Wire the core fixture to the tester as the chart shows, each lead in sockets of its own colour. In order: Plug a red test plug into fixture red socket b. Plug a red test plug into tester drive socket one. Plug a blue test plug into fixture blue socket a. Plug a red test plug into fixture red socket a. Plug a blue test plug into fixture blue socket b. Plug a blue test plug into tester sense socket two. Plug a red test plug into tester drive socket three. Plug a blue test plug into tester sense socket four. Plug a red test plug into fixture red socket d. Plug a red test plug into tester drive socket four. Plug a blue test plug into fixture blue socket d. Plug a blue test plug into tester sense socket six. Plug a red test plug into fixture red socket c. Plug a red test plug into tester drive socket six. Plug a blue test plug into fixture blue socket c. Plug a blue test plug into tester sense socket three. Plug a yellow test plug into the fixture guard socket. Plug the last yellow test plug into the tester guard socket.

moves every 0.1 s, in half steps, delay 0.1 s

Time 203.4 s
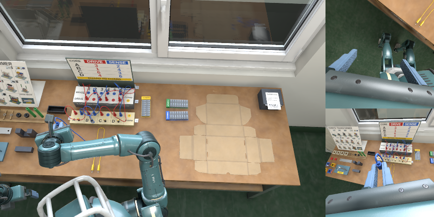C564 R403722344477567571595500530013e484711319 L360771283500600500596500528110e326728217

B510534508
B510532507
B509530507
B508529506
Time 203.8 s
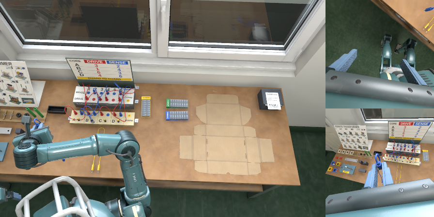C564 R384722343476567570594500533013e464711320 L342771281500600500595500530110e308728214

B507527506
B507524506
B507521505
B506519504
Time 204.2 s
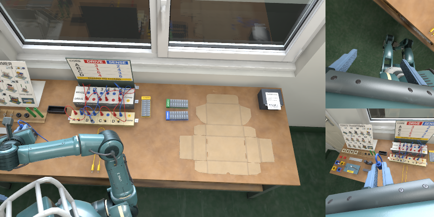C564 R370722342474567570594500535013e452711320 L330771279500600500595500532110e298728211

B505517504
B504514503
B503511503
B502507502
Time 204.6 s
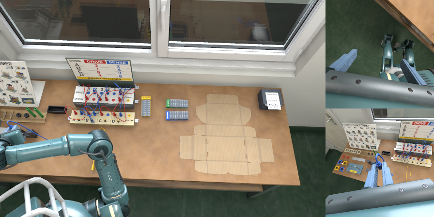C564 R363722341474567570594500535013e446711320 L323771278500600500594500533110e293728210

B501504501
hold
hold
hold
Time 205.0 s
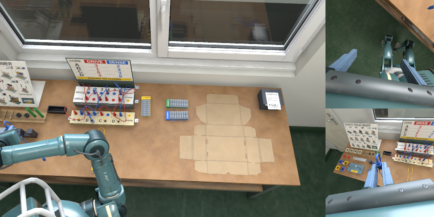C564 R361722341474567570593500536013e443711320 L321771277500600500594500533110e291728210

hold
R501504499499502499500
R503522491493510499500
R504546482484520499500
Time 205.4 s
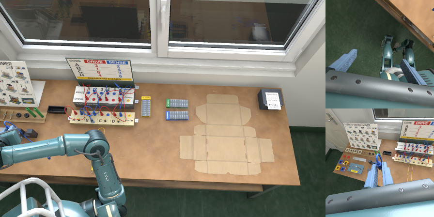C564 R361722341474567570594500535013e443711320 L321771277500600500594500533110e291728210

R505568472476530496500e474498489
R509582467472538495500e471494484
R515586470469542495500e476498488
R521584481470540497500e486500495
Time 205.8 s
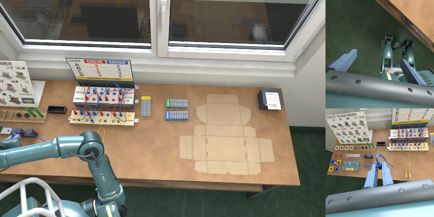C564 R362735336489577562599502515013e439710319 L321771277500600500594500533110e291728210

R533564512482526496500e513504510
R544542541494512497500e536508523
R551526559503504500500e550512531
R551520565506500500500e555512530
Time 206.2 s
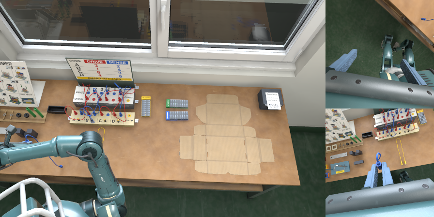C564 R369749337503585552600500495013e441711320 L321771277500600500594500533110e291728210

R551516565506500500500
R551516568507500498500
R551516568508500500500
R550516567508500500500
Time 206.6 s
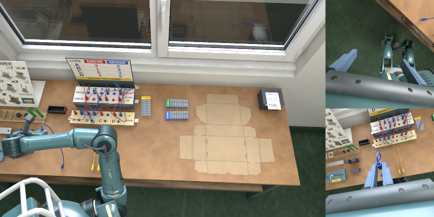C564 R380753351503583556600500495013e452714326 L321771277500600500594500533110e291728210

R550520564508500500500
R548526562507500498500
R550536561507500498500
R551548559508500500500e550528514
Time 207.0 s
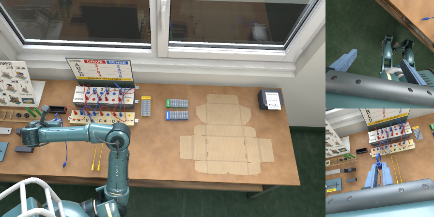C564 R390757365503580560600500495013e463719331 L321771277500600500594500533110e291728210

R553568561510500501500e553542523
R554586562511500500500
R557604565511500500500
R557608565511500500500
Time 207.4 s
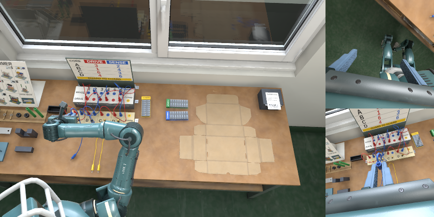C564 R401771378503576565600500495013e474728336 L321771277500600500594500533110e291728210

R557610562511500500500
R555610561511500500500
R551604557511500500500
R544600550508500500500e522550512
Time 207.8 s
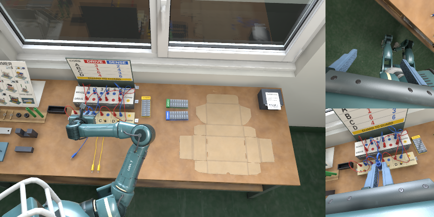C564 R415798393504569572600500495013e486745341 L321771277500600500594500533110e291728210

R531596540e509544514
R522596532e500544517
R515596525e496546518
R509596522e495562520
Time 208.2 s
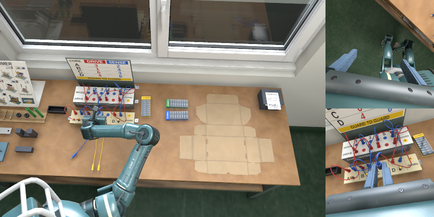C564 R421818401504567574600500495013e486754345 L321771277500600500594500533110e291728210

R504580528e491558519
R504562540
R503540549
R503526552
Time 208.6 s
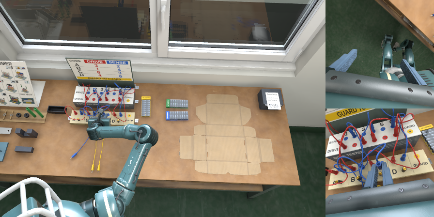C564 R422833407504567574600500495013e484763348 L321771277500600500594500533110e291728210

R501510534
R500502511
hold
R500500500
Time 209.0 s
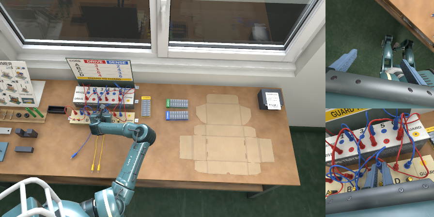C564 R423836414504567574600500495013e482765349 L321771277500600500594500533110e291728210

R500504500
R501522501
R502538504
R502534504
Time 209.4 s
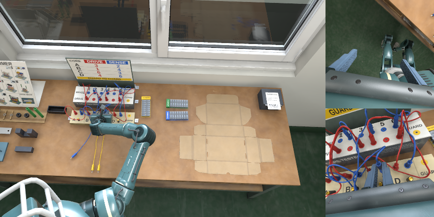C564 R423839414504567574600500495013e482766349 L321771277500600500594500533110e291728210

R501520501
R500518500
R499524499
R499518499
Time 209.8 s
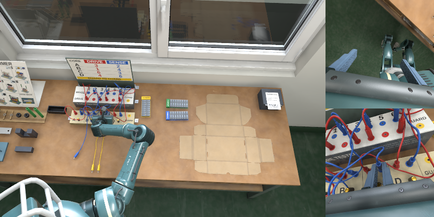C564 R423845415504567574600500494013e481769350 L321771277500600500594500533110e291728210

hold
hold
hold
R503522497494498500500
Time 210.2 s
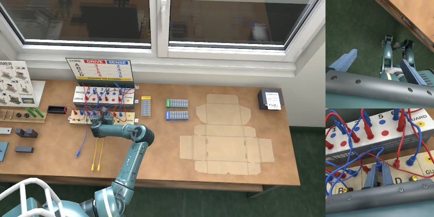C564 R423845415504566575600500494013e480770350 L321771277500600500594500533110e291728210

R503536494492498500500
R504544493492500500500
R505550491489500500500
R505544491487500499500
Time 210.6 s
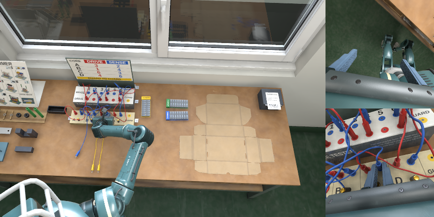C564 R423848415504567575600500495013e480771350 L321771277500600501594500533110e291728210

R505542491487500499500
R503528494492500500500
R500514497494500500500
R500508500497500500500
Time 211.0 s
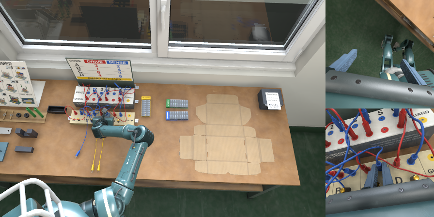C564 R423848415504566575600500495013e480771350 L321771277500600500594500533110e291728210

R500502500
hold
hold
R500502500500500500500
hold
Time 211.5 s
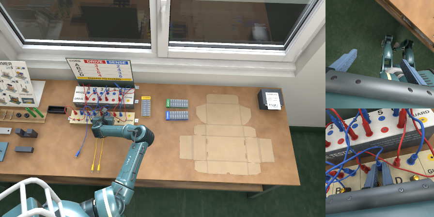C564 R423848415504567574600500495013e480771350 L321771277500600500594500533110e291728210

hold
R500502500500500500510
hold
hold
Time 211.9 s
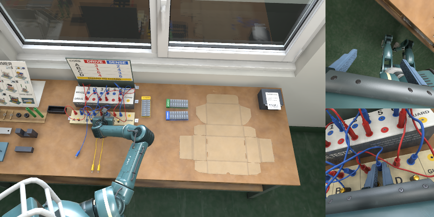C564 R423848415504566575600500495013e480771350 L321771277500600500594500533110e291728210

hold
R498496496
R498478476
R497458456496500502500e521468490
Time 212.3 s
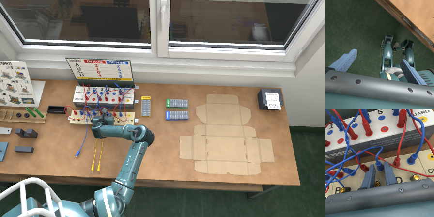C564 R423848414504567574600500495023e480771350 L321771277500600500594500533110e291728210

R498452443482504505500
R497458439463506507500
R484468438449508510500
R471476440444510513500
